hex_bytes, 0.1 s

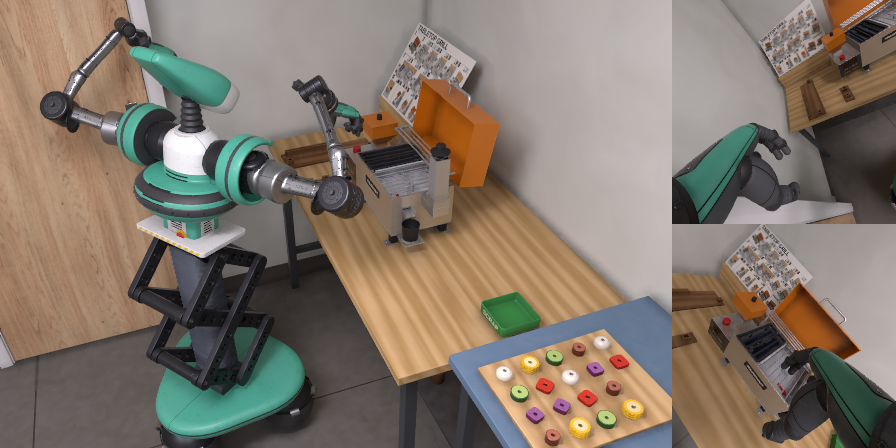R -10 899 1702, 4 100 2, 77 -4 63, 80, tips 15 0 124, 24 95 126, 6 94 126, -10 40 66, -21 40 59. L -601 847 2069, 0 100 0, -82 0 -58, 41, tips 15 -19 124, 24 -74 126, 7 -75 125, -10 -40 66, -22 -39 60. Base. Camera 1265, -2 58 81, 100 4 0

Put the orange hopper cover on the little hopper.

8017FF80680880A7F52B880080080080080080080080080080080080080080080080080080080080080093E800800800800800800800800800800800800800800800800800800
